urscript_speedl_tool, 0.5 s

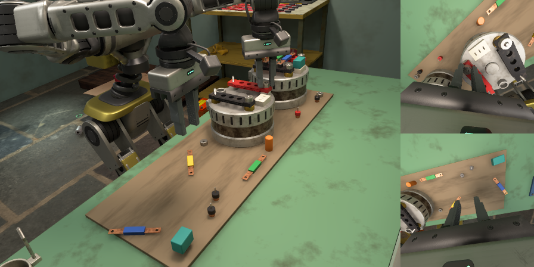R -57 306 548, 0 100 0, -59 0 -81, 31. L 136 348 808, 1 100 0, -100 1 -3, 19. Base. Camera 1338, -5 52 85, 99 10 0

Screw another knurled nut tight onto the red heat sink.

speedl(in_tool([0.000, 0.000, 0.000, 0.00, 0.00, 0.00]), a=5) # right
rq_move(183) # right
speedl(in_tool([-0.008, -0.009, -0.002, 0.00, 0.00, 0.04]), a=5) # left
rq_move(225) # left
set_base([0.000, 0.000, 0.000])
